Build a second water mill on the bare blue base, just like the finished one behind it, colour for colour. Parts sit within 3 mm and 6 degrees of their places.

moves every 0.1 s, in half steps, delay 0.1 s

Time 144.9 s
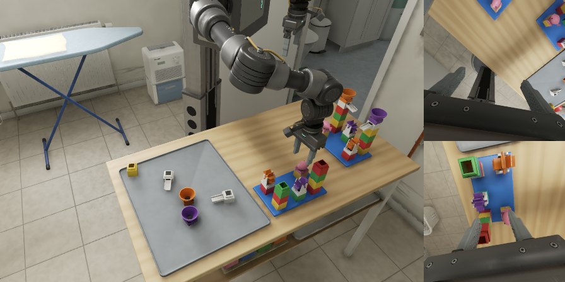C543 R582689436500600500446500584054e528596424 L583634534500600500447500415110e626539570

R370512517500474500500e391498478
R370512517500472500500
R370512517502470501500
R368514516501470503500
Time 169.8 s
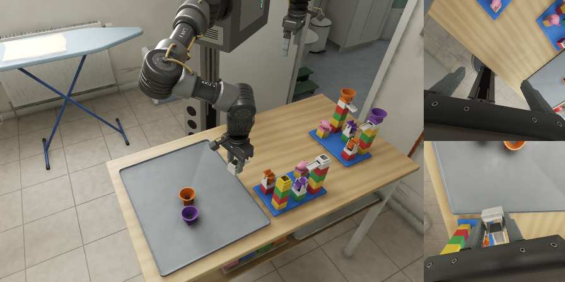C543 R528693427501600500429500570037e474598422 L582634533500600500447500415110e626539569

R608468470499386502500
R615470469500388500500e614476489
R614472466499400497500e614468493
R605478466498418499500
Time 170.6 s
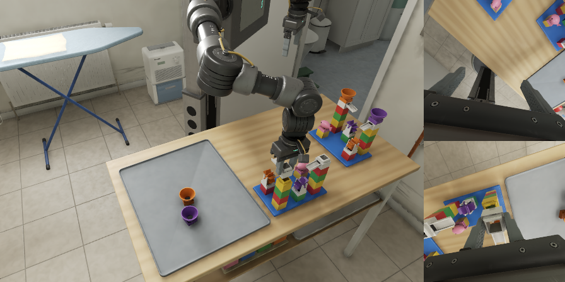C543 R566684416500600500410500457037e510594419 L583635534500600500447500415110e626539569

R500500500500500500500
R499500502
hold
R499508502
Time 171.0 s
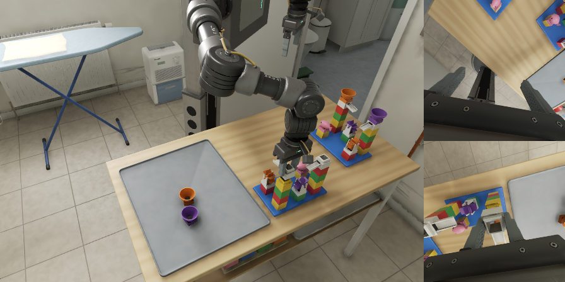C543 R567684416500600500411500454037e512594419 L582634533500600500447500415110e626539569

R500522500
R498530499
R498528499
R498522499
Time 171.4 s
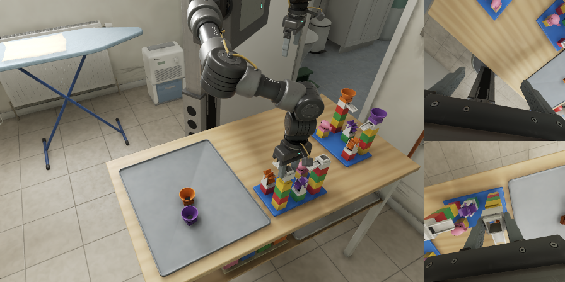C543 R568688416500600500411500455037e512596420 L582634534500600500447500415110e626539569

R500520500
R499516502
hold
hold
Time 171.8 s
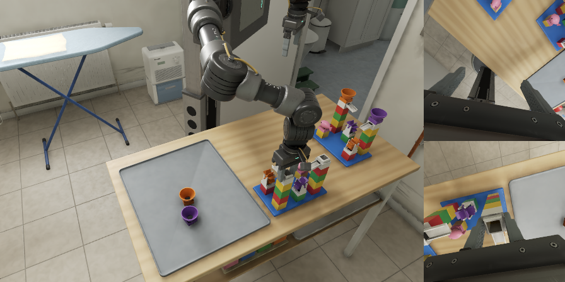C543 R567692416500600500411500455037e513598420 L582634534500600500447500415110e626539569

hold
hold
R498504499
R498500499500500500513
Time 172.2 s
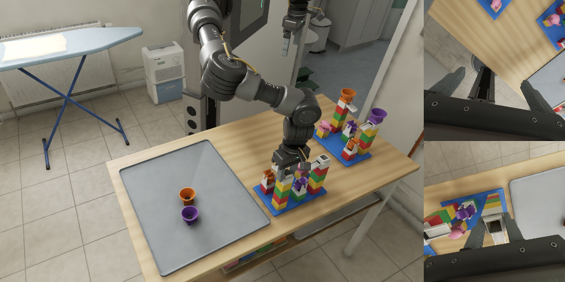C543 R567692416500600500411500455037e512598420 L582634534500600500447500415110e626539569

hold
hold
R499498502
R499494502
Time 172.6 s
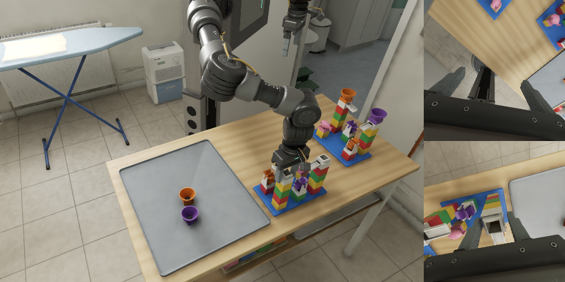C543 R567692415500600500411500455050e512598420 L582634533500600500447500415110e626539569

R497480501
R494464499
R478450496
R460448492500498500526e457460493
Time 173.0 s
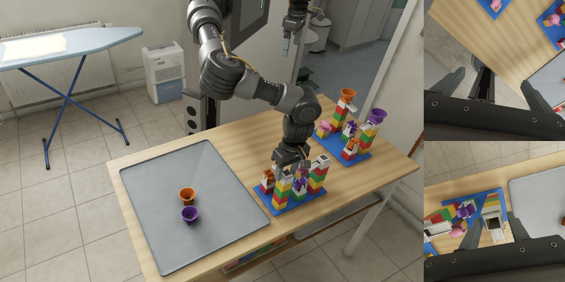C543 R567688416500600500411500455050e511596419 L583634533500600500447500415110e626539569

R428466488500496500500
R404488482502494501500
R387518481502494501500
R386540478500492500500
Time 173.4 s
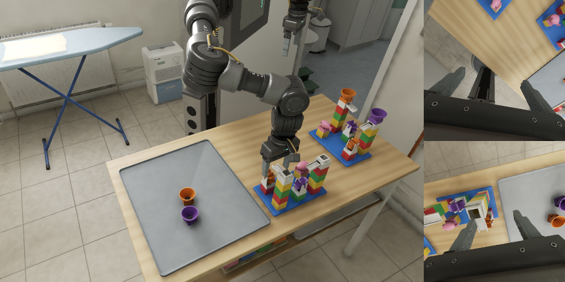C543 R554681413500600500412500453076e498591418 L583634534500600500447500415110e626539569

R388556479500490500500
R392560479500490500500
R392562479500492500500
R390562480500492500500
